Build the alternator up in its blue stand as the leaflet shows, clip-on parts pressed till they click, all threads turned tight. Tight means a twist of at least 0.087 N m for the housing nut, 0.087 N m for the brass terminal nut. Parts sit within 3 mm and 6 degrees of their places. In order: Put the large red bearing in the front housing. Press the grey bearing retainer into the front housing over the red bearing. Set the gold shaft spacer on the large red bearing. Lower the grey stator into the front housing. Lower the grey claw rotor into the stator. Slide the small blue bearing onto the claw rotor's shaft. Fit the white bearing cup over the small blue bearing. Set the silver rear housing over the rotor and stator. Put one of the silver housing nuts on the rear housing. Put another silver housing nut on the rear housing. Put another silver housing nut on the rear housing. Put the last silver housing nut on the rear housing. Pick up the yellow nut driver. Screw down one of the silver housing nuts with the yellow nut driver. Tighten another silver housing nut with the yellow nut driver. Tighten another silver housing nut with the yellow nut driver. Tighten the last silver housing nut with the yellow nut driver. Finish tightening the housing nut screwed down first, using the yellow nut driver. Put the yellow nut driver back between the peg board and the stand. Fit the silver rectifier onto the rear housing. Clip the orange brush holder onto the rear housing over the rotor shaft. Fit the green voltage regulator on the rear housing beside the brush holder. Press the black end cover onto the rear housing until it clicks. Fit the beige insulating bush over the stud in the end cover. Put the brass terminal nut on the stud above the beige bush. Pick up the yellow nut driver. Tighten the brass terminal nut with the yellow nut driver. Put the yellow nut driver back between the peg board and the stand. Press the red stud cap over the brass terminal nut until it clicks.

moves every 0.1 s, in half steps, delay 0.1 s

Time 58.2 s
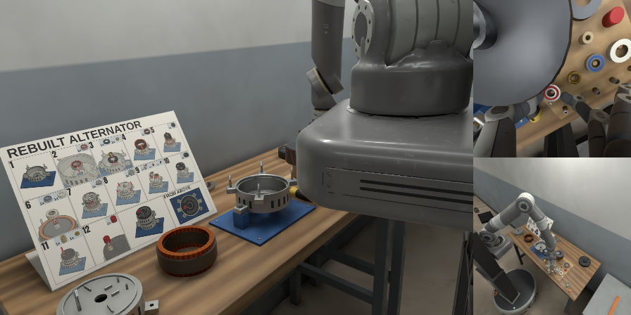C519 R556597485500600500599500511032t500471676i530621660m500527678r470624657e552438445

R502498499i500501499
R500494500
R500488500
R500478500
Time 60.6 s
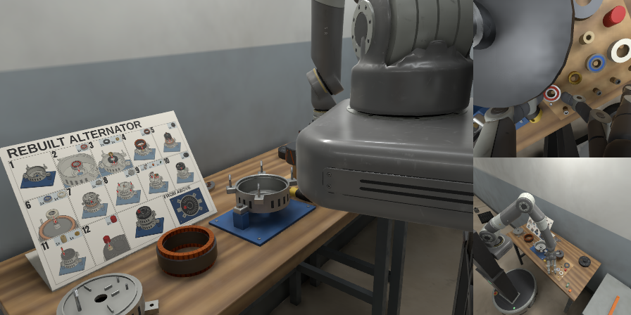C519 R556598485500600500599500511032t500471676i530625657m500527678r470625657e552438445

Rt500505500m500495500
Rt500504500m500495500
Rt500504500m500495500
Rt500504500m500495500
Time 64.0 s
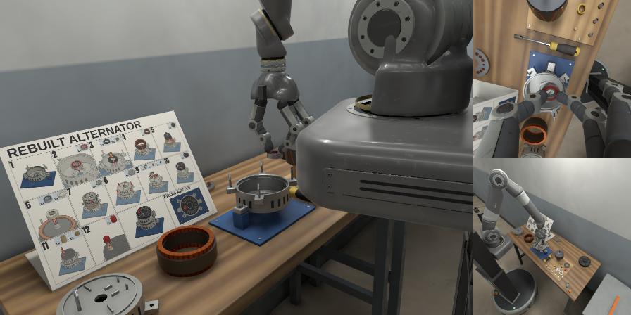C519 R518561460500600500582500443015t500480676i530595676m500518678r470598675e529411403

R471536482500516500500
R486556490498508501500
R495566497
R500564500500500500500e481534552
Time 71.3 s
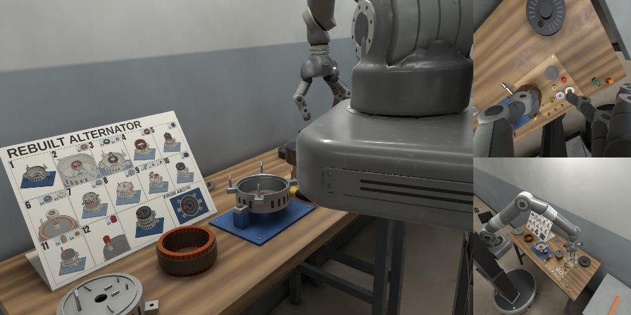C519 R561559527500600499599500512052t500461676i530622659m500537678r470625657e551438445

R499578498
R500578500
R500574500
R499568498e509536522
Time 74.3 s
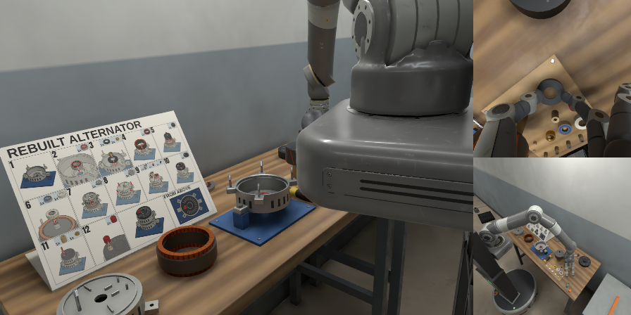C519 R561598527500600500599500512033t500470677i530621660m500527679r470625657e552459458

Ri500493505m500484495r500492506
Ri500494504m500484495r500492506
Ri500496503r500492506
Rr500492505
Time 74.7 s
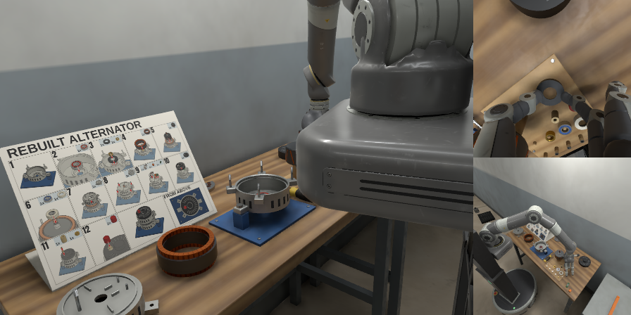C519 R561598527500600500599500512034t500470676i530608670m500527678r470615664e552459458

Ri500501499r500492505
Rr500492505
R500500500r500492505
R500496500r500492505
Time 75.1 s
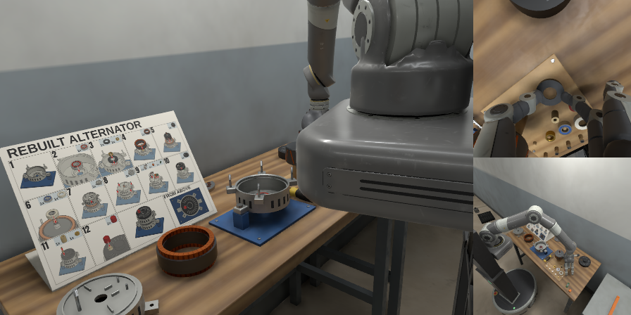C519 R561598527500600500599500512034t500470676i530604673m500527678r470606670e552459458

R500486500r500492504
R500470500
R500454500i500505497r500496502
R500440500r500497501
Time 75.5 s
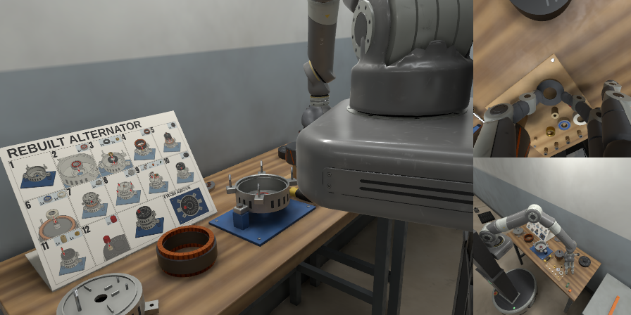C519 R561594527500600500599500512034t500470676i530603673m500527678r470597675e552457457

R500432500
R500424500
R500422500
R500422500
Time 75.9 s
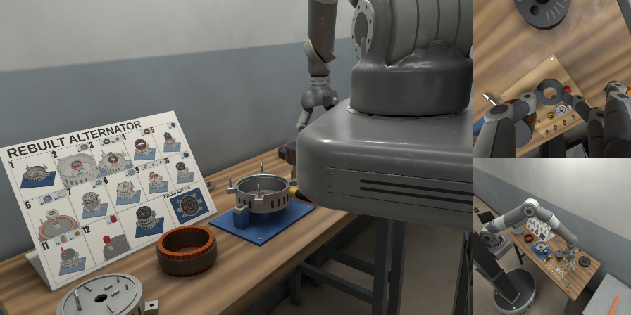C519 R561576527500600501599500512034t500470676i530608670m500527678r470595676e551445450

R500422500498500501500
R500422500e507464475
R496428495498502501500
R489436487500504500500
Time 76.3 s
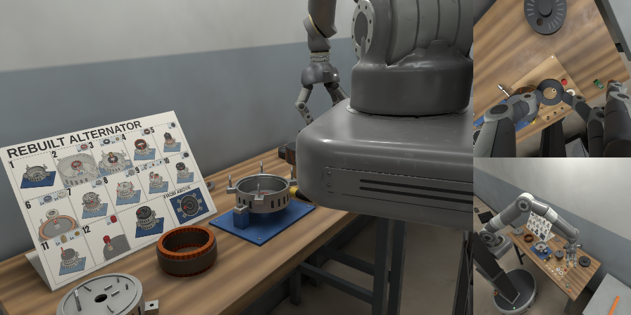C519 R561560527500600500599500512034t500470676i530608670m500527678r470595676e551438445

R478452471500510500500
R466468454498516501500
R455484439498520501500
R446498425497526499500
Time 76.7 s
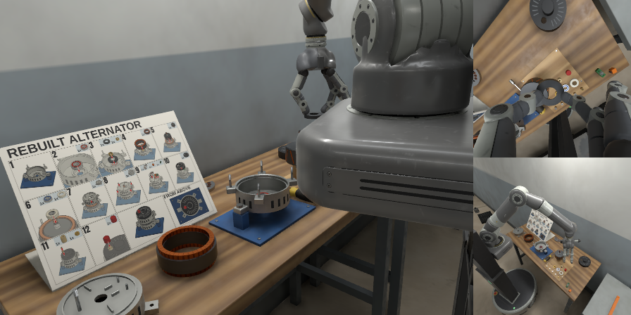C519 R554551517500600500600500500034t500470676i530608670m500527678r470595676e547427435

R441506416499528498500
R439506415500530500500
R441506414498530501500e477468449
R441508414498530501500
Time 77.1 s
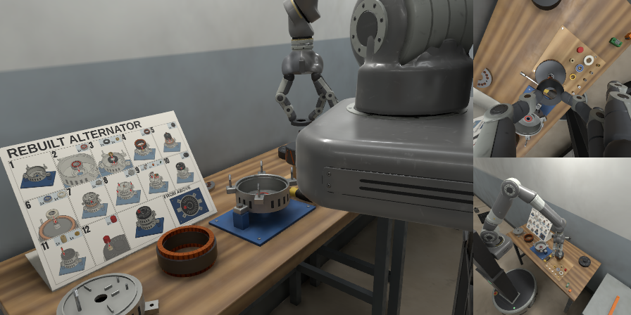C519 R541552498500600500597500476034t500470676i530608670m500527678r470595676e540419423

R439508415498528501500
R439506415499528498500
R441506416499530498500
R439508415498530501500
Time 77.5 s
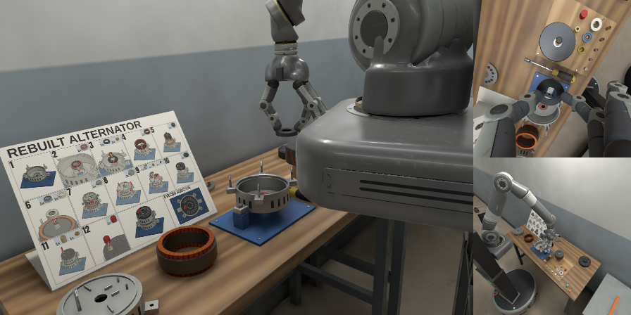C519 R527554478500600501589500455034t500470676i530608670m500527678r470595676e534413411

R441508416498528501500
R442510420500528500500
R450518430500524500500
R461532443498518501500
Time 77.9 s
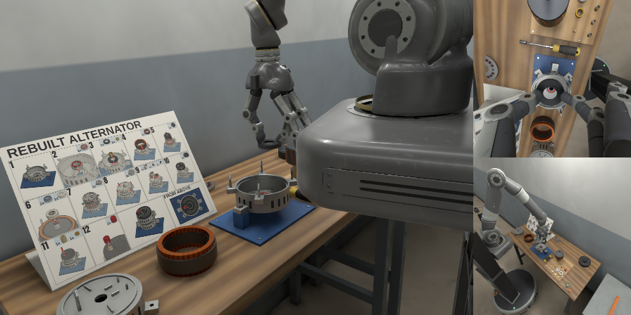C519 R516556462500600501579500438034t500470676i530608670m500527678r470595676e531410402

R473546462498514501500e478512516
R485560480498508501500e474522536
R493568492e471532547
R497568497e476534550
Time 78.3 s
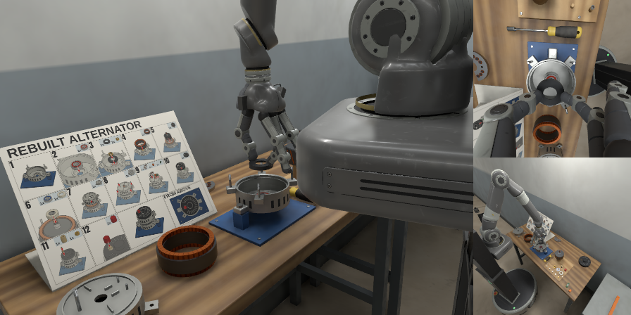C519 R511568455500600500573500432034t500470676i530608670m500527678r470595676e525413405

R500556500e483530545
R502544499e489524537
R502530499e495516525
R500516500e498510513
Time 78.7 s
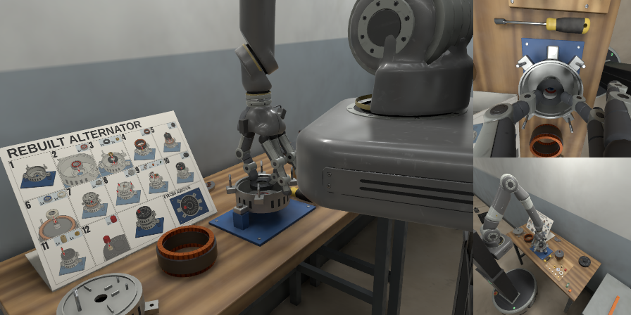C519 R511580455500600499573499432034t500470676i530608670m500527678r470595676e520420415

Re499504504
R500500500
hold
hold
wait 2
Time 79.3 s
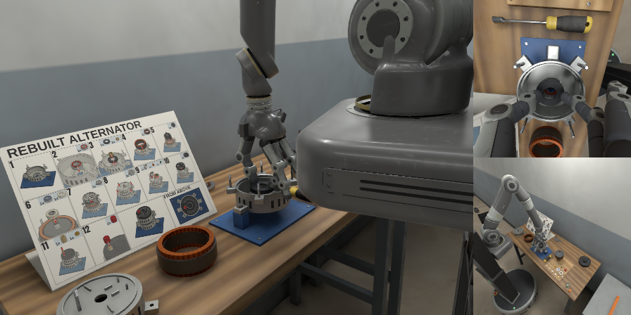C519 R511581455500600500573500432034t500470676i530608670m500527678r470595676e520422417

R500504500
R501510497
R501516497
R501518497
R499518498
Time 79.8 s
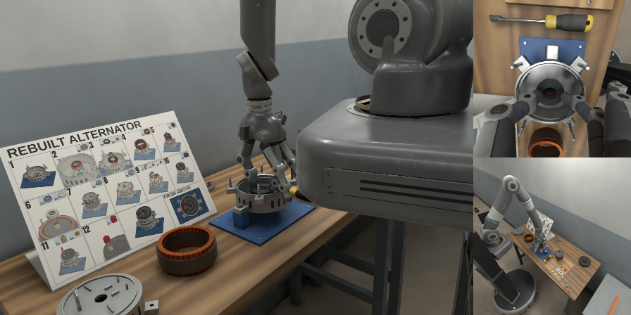C519 R511583455500600500573500432034t500470676i530608670m500527678r470595676e519423418

R500516500
R500510500
R500506500
hold
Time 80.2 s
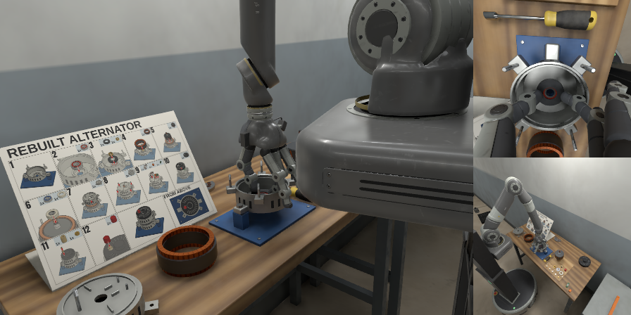C519 R511587455500600500573500432033t500470676i530608670m500527678r470595676e518425421

hold
R500508500
R500512500
R500516500
R500522500
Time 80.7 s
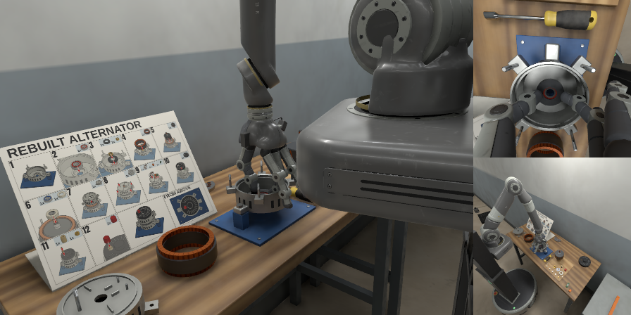C519 R511587454500600500573500432034t500470676i530608670m500527678r470595676e519425421

R500524500
R500526500
hold
hold
